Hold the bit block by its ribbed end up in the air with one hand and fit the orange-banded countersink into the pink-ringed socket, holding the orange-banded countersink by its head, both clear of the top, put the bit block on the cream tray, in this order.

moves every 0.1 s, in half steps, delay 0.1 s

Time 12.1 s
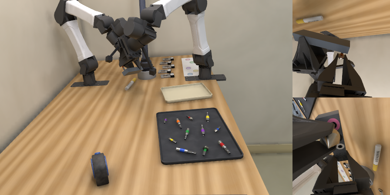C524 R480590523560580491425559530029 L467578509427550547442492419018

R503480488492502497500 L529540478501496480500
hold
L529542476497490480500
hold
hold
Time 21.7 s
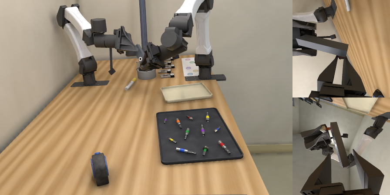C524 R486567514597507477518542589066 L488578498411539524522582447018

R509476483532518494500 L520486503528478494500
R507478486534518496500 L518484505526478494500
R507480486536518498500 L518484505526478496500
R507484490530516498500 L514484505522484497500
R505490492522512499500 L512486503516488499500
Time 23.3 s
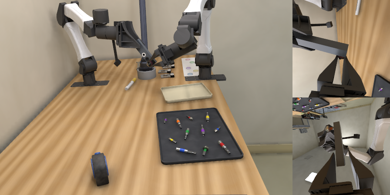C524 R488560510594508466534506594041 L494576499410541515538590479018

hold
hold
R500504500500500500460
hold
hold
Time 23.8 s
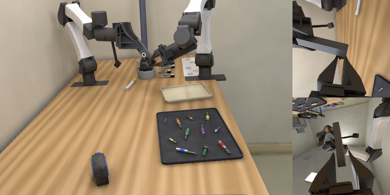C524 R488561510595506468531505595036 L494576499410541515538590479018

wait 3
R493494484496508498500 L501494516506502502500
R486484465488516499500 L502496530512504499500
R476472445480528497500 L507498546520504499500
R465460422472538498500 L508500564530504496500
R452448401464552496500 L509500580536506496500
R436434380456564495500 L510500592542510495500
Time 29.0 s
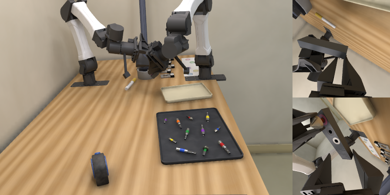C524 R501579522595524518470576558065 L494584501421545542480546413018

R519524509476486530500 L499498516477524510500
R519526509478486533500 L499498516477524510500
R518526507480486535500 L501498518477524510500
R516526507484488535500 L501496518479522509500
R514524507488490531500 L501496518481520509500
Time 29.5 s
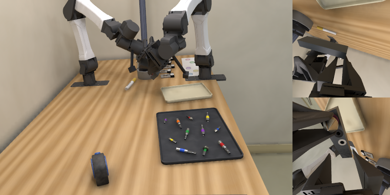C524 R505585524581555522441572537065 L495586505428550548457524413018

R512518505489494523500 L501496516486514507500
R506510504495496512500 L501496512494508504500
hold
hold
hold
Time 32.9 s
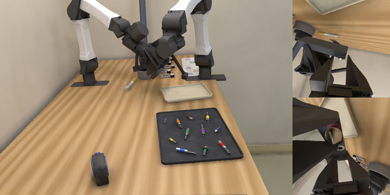C524 R506591524570567523429565528029 L496586506430551550450515415038

L530488470488498493500
L547494455481496487500
L562500442473494482500
R502504500504504502500 L585512422462492472500
R508504497506510506500 L601518415458488467500
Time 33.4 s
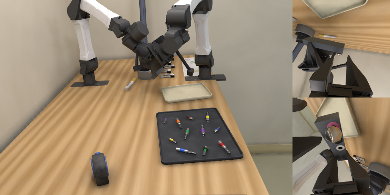C524 R506591524571567522429565527029 L502584500432560543452509413038

R517502491510520507500 L599512418458488465500
R531498488513528509500 L597502422458488465500
R545496483517538511500 L599496426460486464500
R555498480521546515500 L602488429462484466500
R559502478523552517500 L604482433464482466500
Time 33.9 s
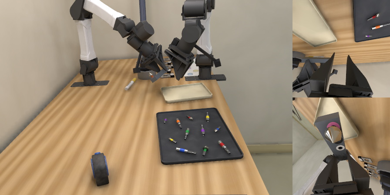C524 R510593523568571517431554548029 L526587480450586511463491408038

R557506476525554516500 L606478441468480464500
R555512478525554518500 L607472449470478464500
R557518478527554518500 L607468455470478466500
R557522480527554518500 L604464461472478468500
R555526480525554518500 L596464468476480469500
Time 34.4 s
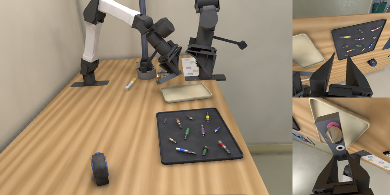C524 R523597517561579505456529585029 L551582465479595479474474407038

R553528481525552520500 L581468477480484473500
R553532481525552518500 L563472484485486479500
R543530485523546517500 L540480491489492489500
R535528488519538515500 L522488497494496494500
R526520492515526511500
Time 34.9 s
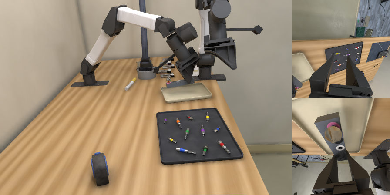C524 R535604513548588499495504600029 L568575459501593463480464409038

R516514497508518507500 L504496500
R508506501504510504500
hold
hold
R504506502
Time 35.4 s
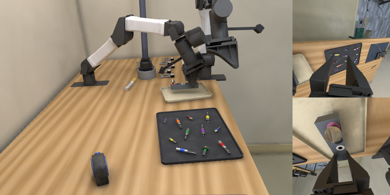C524 R539608511543590500509496600029 L569575459501593463481464409038

R504516500
R502530498500502502500
R500536498
R502532498
R504526500498500500500
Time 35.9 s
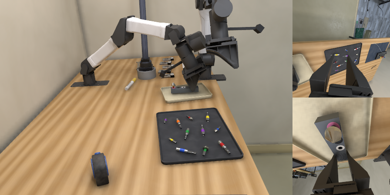C524 R539613512542591500509496599029 L569575459501593463481464409038

R504516498
R504518498
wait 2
R502514498
R502512498498500500517
R504508500
R504504500
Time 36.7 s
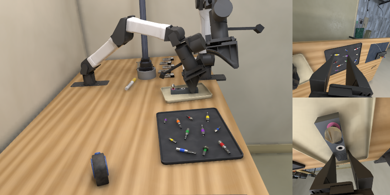C524 R539614512542591500509496600046 L569575459501593463481464409038

R504498498
R502490498
R496468500
R488446505
R475418512
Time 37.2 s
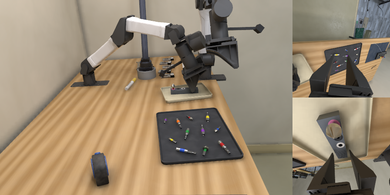C524 R538611511542591500509496599046 L569575459501593463481464409038

R465398516
R465404516
R473432514
R483466509
hold
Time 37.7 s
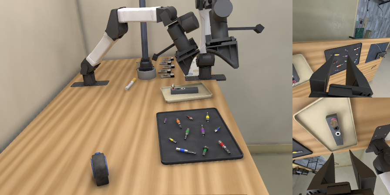C524 R531592514543590499509497600046 L569575459501593463481464409038

R494498504
R496498502500500502500
hold
hold
hold
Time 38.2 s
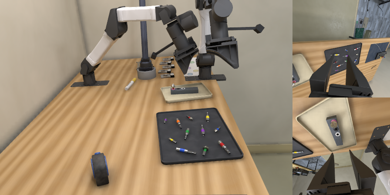C524 R531592515542591500509496599046 L569575459501593463481464409038

hold
hold
hold
hold
hold
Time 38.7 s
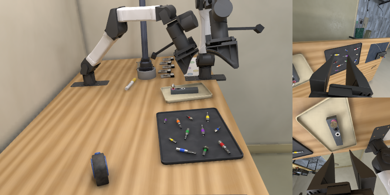C524 R531592515542591500509496600046 L569575459501593463481464409038

hold
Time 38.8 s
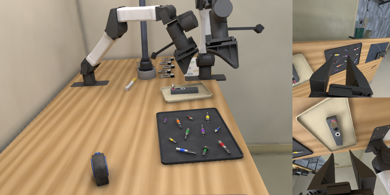C524 R531592515542591500509496600046 L569575459501593463481464409038

hold
hold
hold
hold
hold
hold
hold
hold
hold
hold
hold
hold
hold
hold
hold
hold
hold
hold
hold
hold
hold
hold
hold
hold
hold
hold
hold
hold
hold
hold
hold
hold
hold
hold
R498498500
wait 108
done
